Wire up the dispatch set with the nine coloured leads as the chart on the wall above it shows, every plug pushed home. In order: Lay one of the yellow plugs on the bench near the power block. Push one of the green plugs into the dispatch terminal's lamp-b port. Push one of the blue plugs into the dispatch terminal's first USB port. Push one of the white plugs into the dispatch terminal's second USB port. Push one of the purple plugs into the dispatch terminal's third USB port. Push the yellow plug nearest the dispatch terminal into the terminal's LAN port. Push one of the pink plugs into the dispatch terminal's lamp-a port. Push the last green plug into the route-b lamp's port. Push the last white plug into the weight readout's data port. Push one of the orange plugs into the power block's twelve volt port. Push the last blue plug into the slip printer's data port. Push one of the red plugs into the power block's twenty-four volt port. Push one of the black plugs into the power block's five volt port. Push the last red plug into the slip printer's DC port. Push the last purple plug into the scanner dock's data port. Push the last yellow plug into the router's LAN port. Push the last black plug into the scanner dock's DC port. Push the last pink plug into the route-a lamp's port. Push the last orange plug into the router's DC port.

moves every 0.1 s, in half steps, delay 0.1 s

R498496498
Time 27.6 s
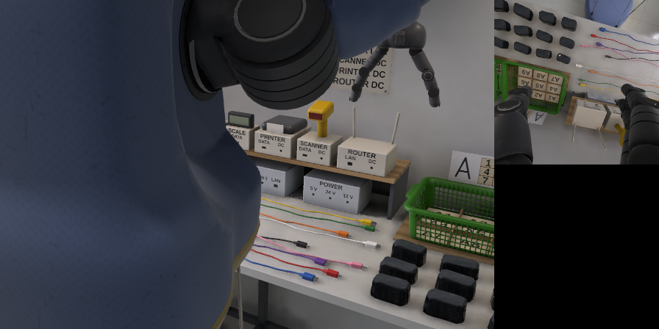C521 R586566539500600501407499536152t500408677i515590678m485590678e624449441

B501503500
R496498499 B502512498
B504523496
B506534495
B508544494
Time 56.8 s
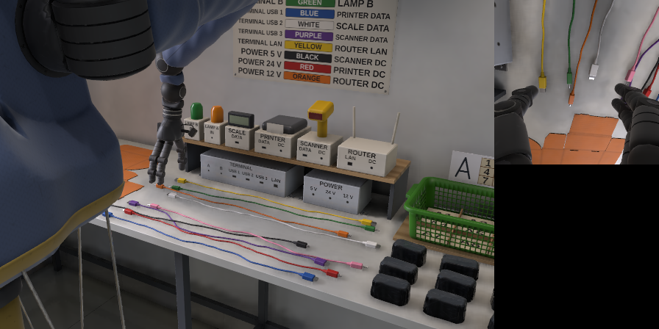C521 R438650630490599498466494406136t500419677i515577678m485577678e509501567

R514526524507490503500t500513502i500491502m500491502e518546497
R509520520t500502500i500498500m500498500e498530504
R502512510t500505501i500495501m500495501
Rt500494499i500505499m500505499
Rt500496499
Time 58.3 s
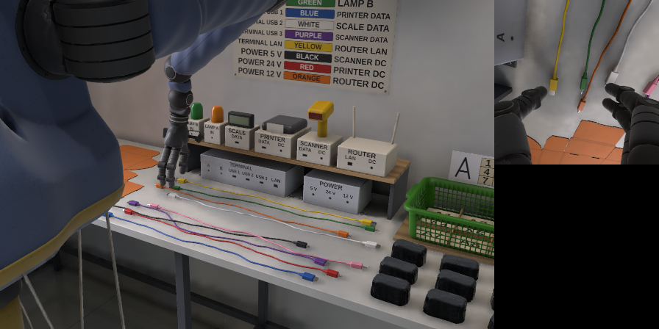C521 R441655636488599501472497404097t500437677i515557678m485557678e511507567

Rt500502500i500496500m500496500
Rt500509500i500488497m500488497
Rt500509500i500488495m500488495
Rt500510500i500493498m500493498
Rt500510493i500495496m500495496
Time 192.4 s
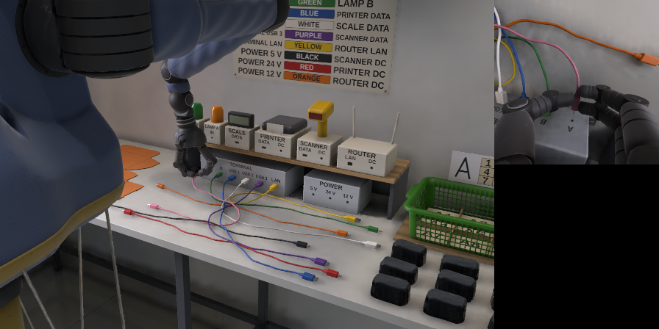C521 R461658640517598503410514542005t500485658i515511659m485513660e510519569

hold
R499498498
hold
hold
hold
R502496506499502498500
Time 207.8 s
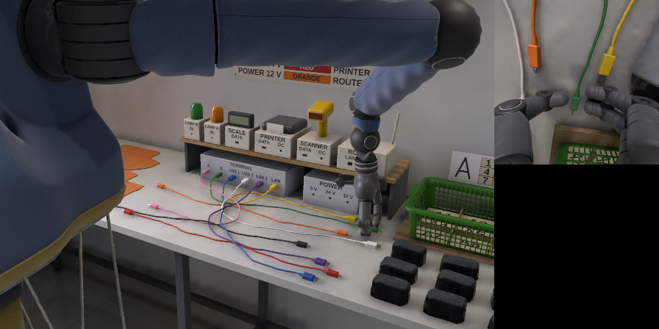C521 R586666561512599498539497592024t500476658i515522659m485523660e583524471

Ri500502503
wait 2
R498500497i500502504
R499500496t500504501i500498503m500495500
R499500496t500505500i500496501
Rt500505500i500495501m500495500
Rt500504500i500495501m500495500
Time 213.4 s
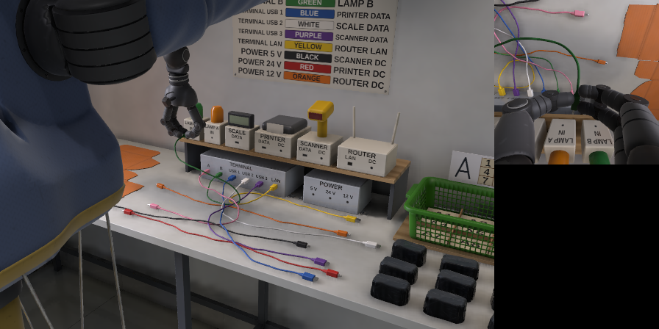C521 R447621634504599512412498548005t500485659i515512659m485512661e519494559

R470522565503484500500t500513492m500488494
R500526559503492500500t500514492i500490495e481544521
R514522541t500514491m500487493e500546510
R514514524e499526506
R509508513t500513492i500491495e500514503
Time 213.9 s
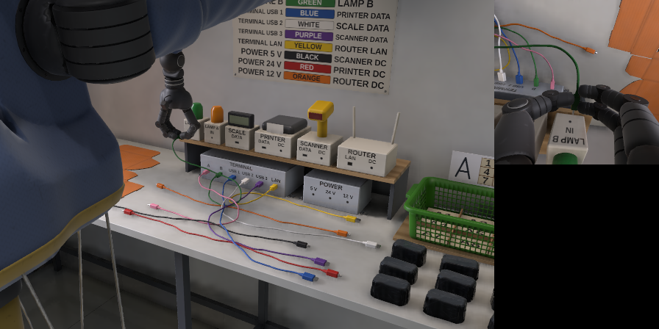C521 R445627648502599512409497541004t500485659i515511659m485512661e513501565

R502502506t500510494i500493497m500490495
R498498501
hold
Ri500493496
hold
hold
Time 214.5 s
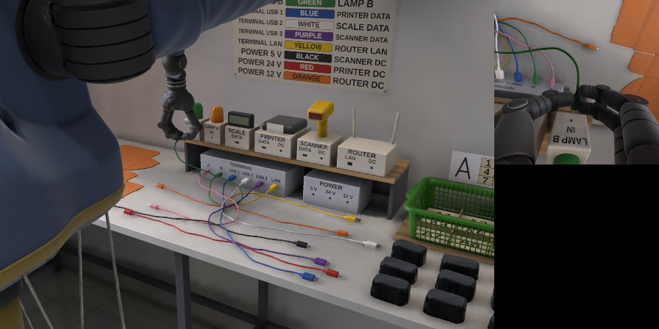C521 R446628649502599513409497541005t500485659i515512660m485512661e513501565

hold
R501496504500498500500
R505494511
R508494511
R508496511
R504498509
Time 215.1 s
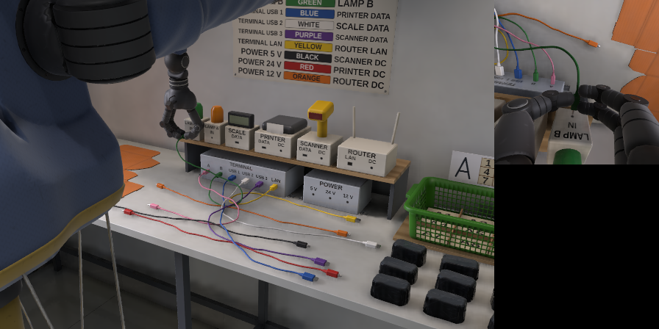C521 R448627651502599513408497540005t500485659i515512660m485512661e513501565

R500502507500498500500
R499504506
R501502504
R501500504
R500498503
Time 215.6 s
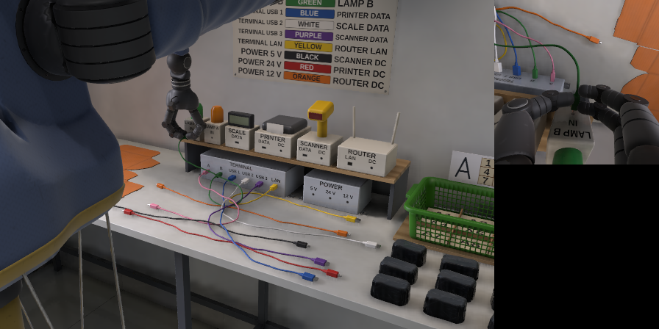C521 R449628653502599513408497539005t500485659i515511660m485512661e512502565

R501498504t500511494i500492496m500489495
R502498506t500513492i500491495m500488494
R502498506t500514492i500490495
R501498504t500514491i500490494m500487493
R500498503
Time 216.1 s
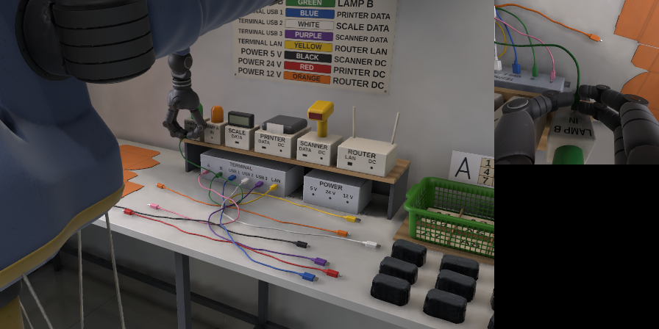C521 R449628654502599513408497539004t500485659i515511660m485512661e512503566

hold
hold
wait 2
R502498506
R505498511
R508496514
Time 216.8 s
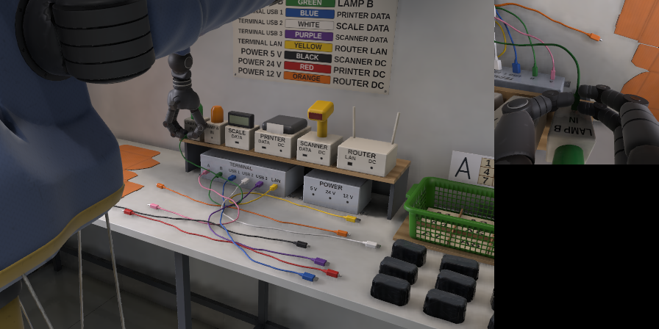C521 R450628655502599513408497539004t500485659i515511659m485512661e512503566

R506498515
R505498514
R505498511
hold
hold
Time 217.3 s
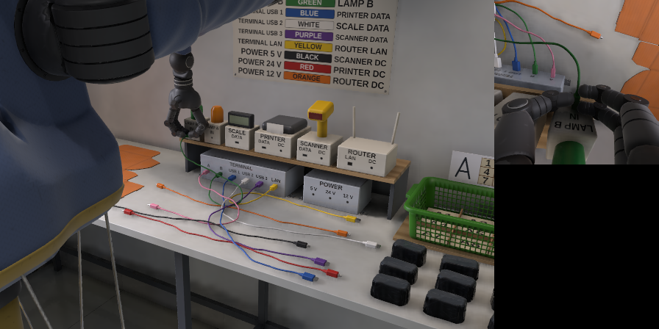C521 R450628656502599513408497539005t500485659i515512659m485512661e512503566

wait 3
R501498504
R498498501
R498498501t500509494i500494497m500492495
Rt500500498i500503500m500501498
Rt500494500i500508501m500508499
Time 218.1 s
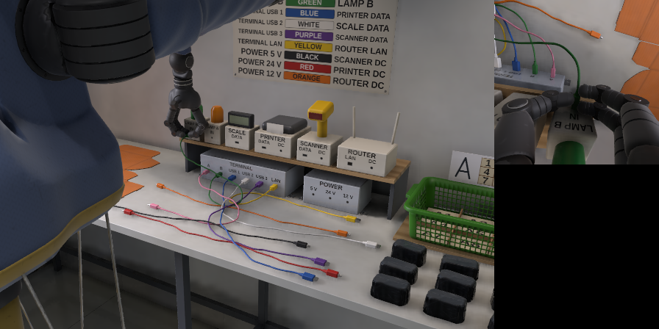C521 R450628656502599513408497539006t500484658i515512659m485512660e512503566

Rt500493501i500509502m500509500
Rt500493501i500508501m500508500
Rt500497500i500503501m500507501
hold
R495494496t500501500
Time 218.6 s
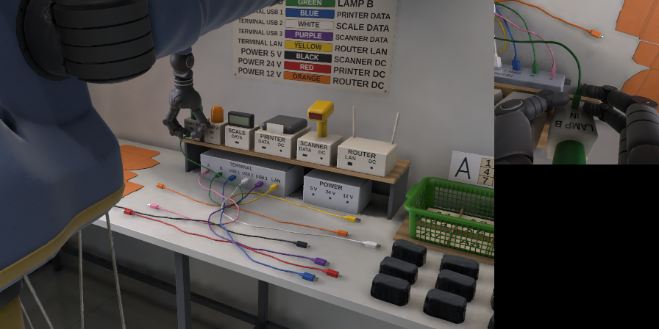C521 R451628656502599513408496539022t500477659i515521660m485523660e512503566

R490482490
R486466480m500498500e499476496
R479462466m500497500e503472493
R471464455
R474474460
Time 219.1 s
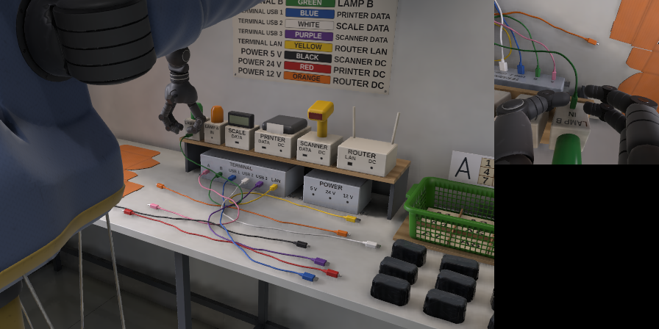C521 R446621650502599514408496539021t500478659i515521660m485521660e514497564

R483484473
R490492485
R493496493
R495498496
hold
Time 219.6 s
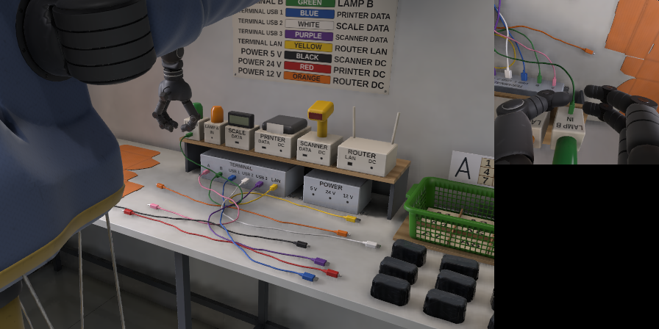C521 R444619645502599513408497539020t500478659i515521660m485521660e514496563

hold
hold
R489494478499502498500
R489492456499504498500t500495500i500504500m500504500
R512494438500512500500
R543500426500520500500e563502461
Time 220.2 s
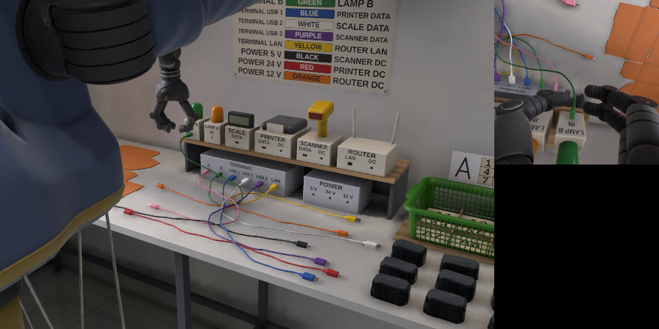C521 R444618638503599513410497543026t500475659i515524661m485523660e519495560

R570504426498526501500e571504452
R584508431498528501500e572506447
R589516435497530500500
R586518437497530500500
R586518437497530500500e567518443
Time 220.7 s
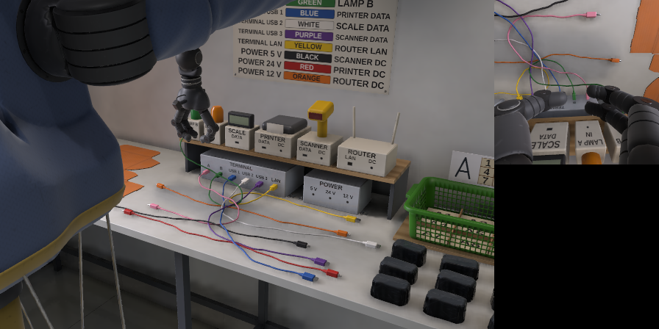C521 R466622619505599511424497565029t500473659i515525661m485525660e538497545

R587518436499528498500e565516440
R587516436499528498500e564516435
R586518435499530498500e564516431
R586516437500530500500e558518430
R586516437498528501500e558516425
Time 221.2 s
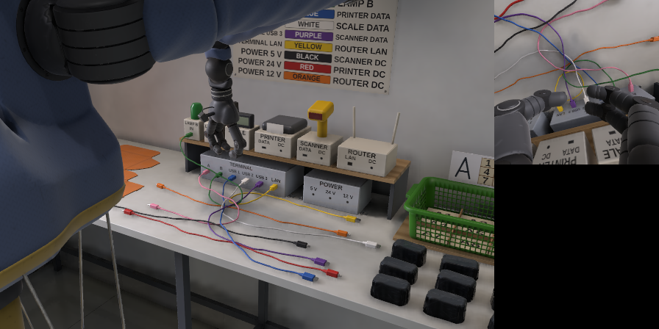C521 R491627602508599509445497583029t500473659i515525661m485525660e556500527

R586518437497528500500e555516425
R588518438499530498500e552518422
R587518436499530498500e550520418
R587516436500530500500e546520416
R587516436500530500500e544516413
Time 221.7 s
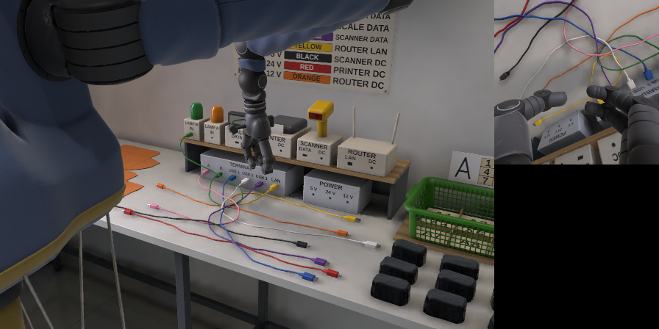C521 R515633585510599506470497595029t500473659i515525661m485525660e570504505

R586516437499528498500
R586518437499528498500
R586518437500530500500e532522414
R586516437500528500500e528516414
R587516436499528498500e525516414
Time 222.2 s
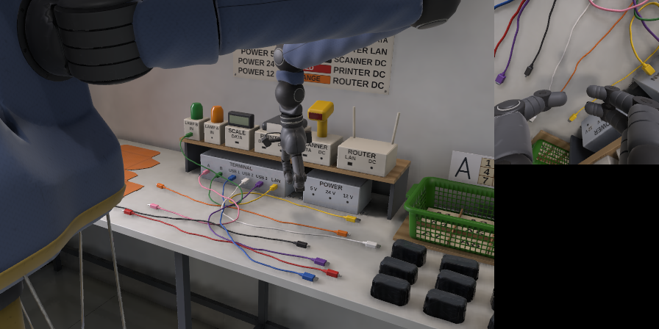C521 R540638568510599503497497600029t500473659i515525661m485525660e580508481

R586518437499530498500e522520416
R587518436500530500500e517520417
R587516439500528500500e514518422
R588518438499528498500e512520420
R586520437499528498500e508520431
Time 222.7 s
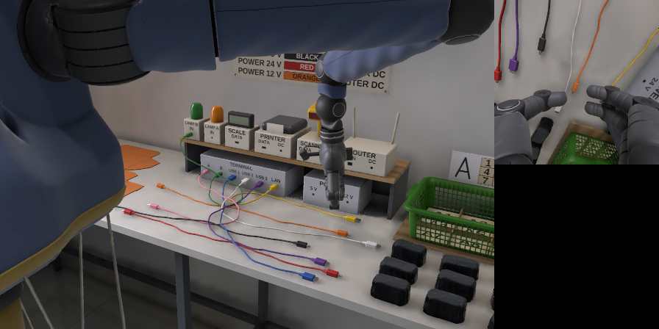C521 R564644551510599500524498597029t500473659i515525661m485525660e584513458

R576528441500526500500e505518438
R559540456502522499500
R538550471500514497500
R520546483
R505530494499502498500
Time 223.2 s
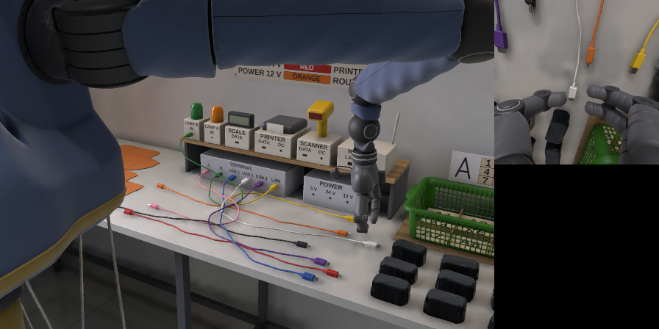C521 R579656541510599498539498592029t500473659i515525661m485525660e585518449

R499514498
R496506498
R496500498
hold
hold
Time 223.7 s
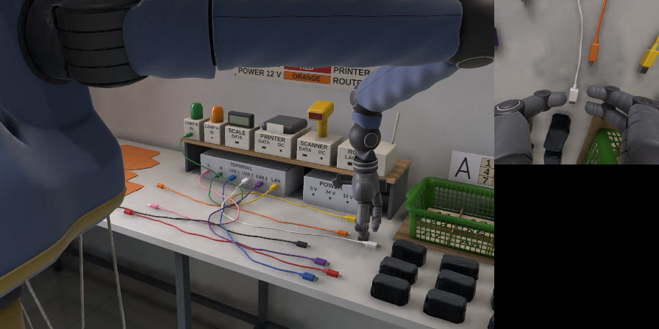C521 R579658541510599498540498592029t500473659i515525661m485525660e585520450

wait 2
R499508496503494500500
R500520490503490500500e503522483
R500526490e501526487
R498522494500496500500
R496518498
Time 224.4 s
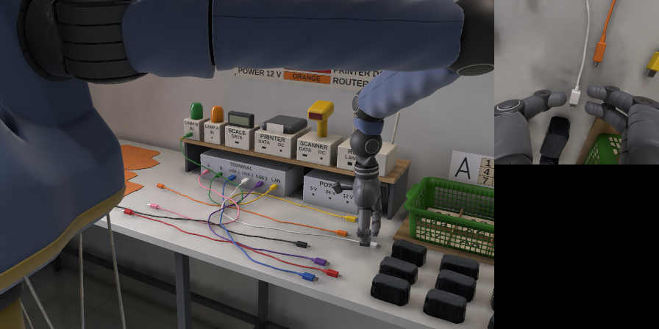C521 R580663540510599499536497593029t500473659i515525661m485525660e585523448

R497514500
R497508500
R497504500
hold
Ri500501501
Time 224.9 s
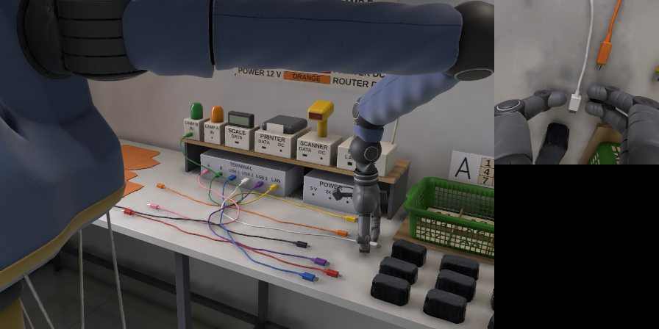C521 R580666540510599499535497594029t500473659i515524659m485525660e585524449

hold
hold
Rt500501500
Ri500502502
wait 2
R497500495
R497498495t500504500i500498502m500496500
Rt500505500i500496501m500495500
Rm500495500
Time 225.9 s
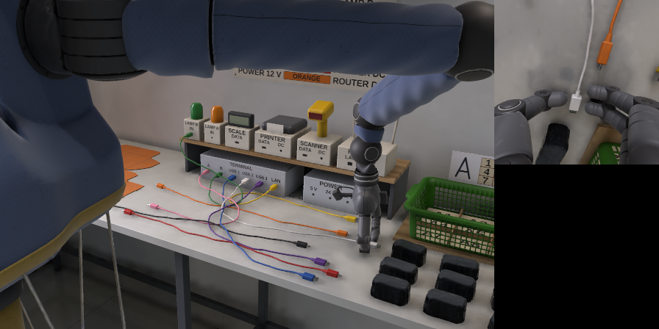C521 R580666540510600500535497594025t500476658i515524660m485523660e585524448

Rt500503500i500495500m500495500
Rt500502500i500495500m500495500
Rt500503500m500495500
Rt500503500i500496501m500495500
Rt500504500i500496501m500498500
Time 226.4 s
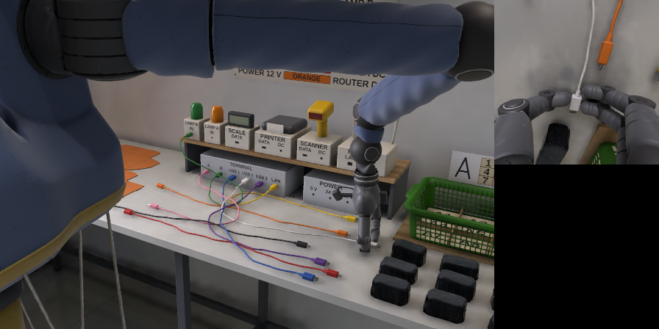C521 R580666539510600499535497594014t500481659i515517659m485516660e585524448

Rt500498500i500496501m500501500
Ri500496501
Ri500495500m500500499
hold
Ri500496501
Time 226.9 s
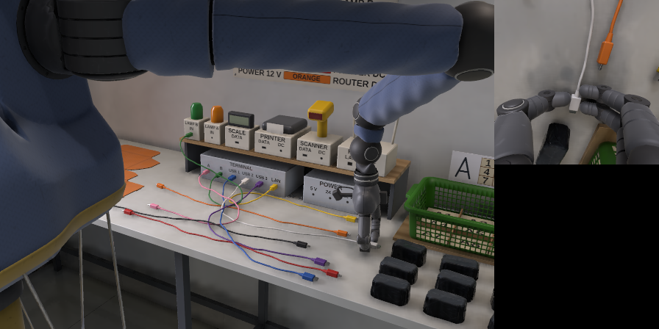C521 R580666539510600499535497594012t500479659i515511659m485516660e585524448

Rt500506498i500498499m500496498
Rt500511495i500494497m500492496
Rt500516492i500491494m500488494
Rm500489495
Rm500489495
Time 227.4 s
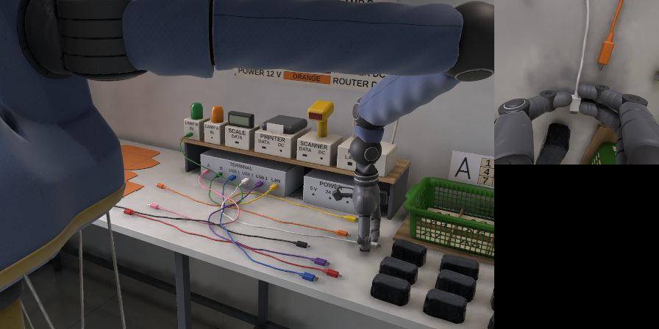C521 R579666539510599499535497594008t500482658i515510659m485515659e585524448

Ri500490495
Rm500488495
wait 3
R497488500
R496476501
R491454501
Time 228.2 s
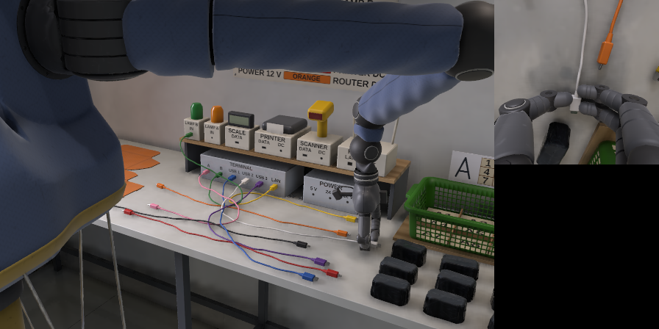C521 R579664539510599499535497594008t500482658i515510659m485515660e585524447

R488436504
R479418512500494500500
R469410522500488500500
R449420538500480500500e499466523
R431438551500472500500e497468548
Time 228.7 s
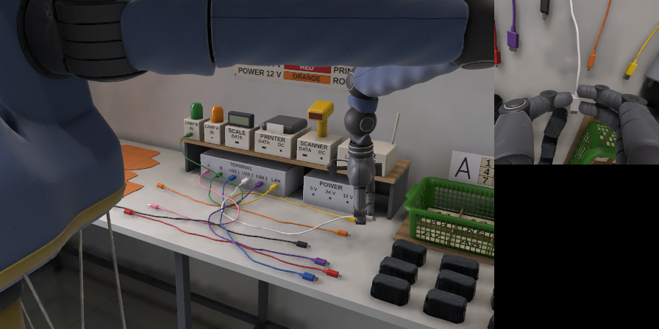C521 R572645544510599501526496596008t500482659i515509659m485514660e585517446

R424444558499468498500e497472558
R421446558499468498500e495476562
R420448556502468499500e492476562
R421450555502468499500e491478560
R421450558501468502500e489476564
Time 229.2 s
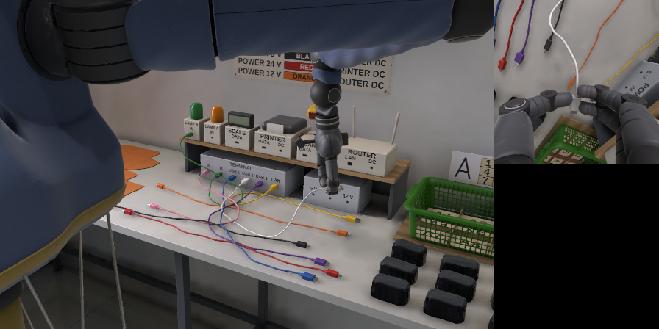C521 R552630560511599506496495600007t500482658i515509659m485514660e583509463

R419458559501468502500e487480565
R419464562503466500500e484480568
R414470563502464499500
R414476563500464500500
R414482563501464502500
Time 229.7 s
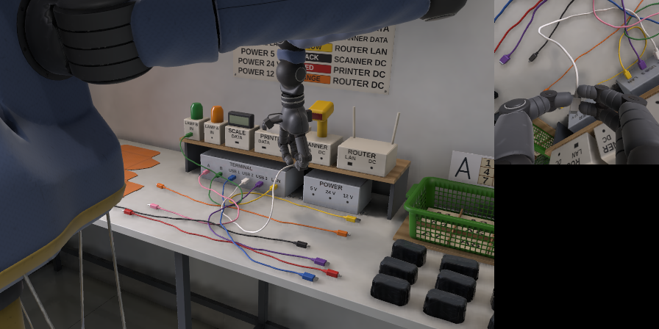C521 R530622577509599509465494593007t500482658i515509659m485514660e578504484

R414488563503464500500e474492574
R413494561503464500500e473492573
R413494564503464500500e468496576
R414496563503464500500e467502572
R414496563504464502500e465500569
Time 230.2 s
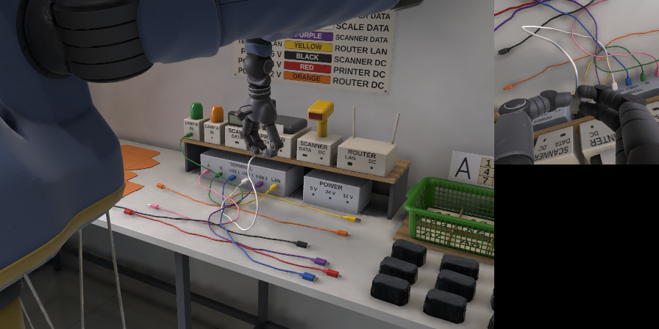C521 R507621594505599513436493576007t500482658i515509659m485514660e569501506

R414494563502464503500
R414492565501464502500
R416496564503464500500
R431504568504468502500e459506560
R449512570504474502500
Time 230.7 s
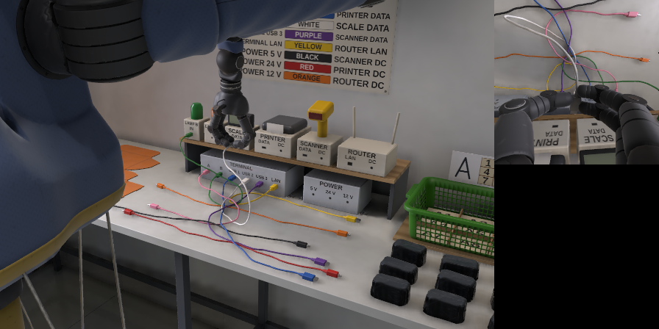C521 R486621612499599515415491551007t500482659i515510659m485514660e557501526

R480518565503484500500
R504524554501492502500
R515520536
R513512522
R506506513
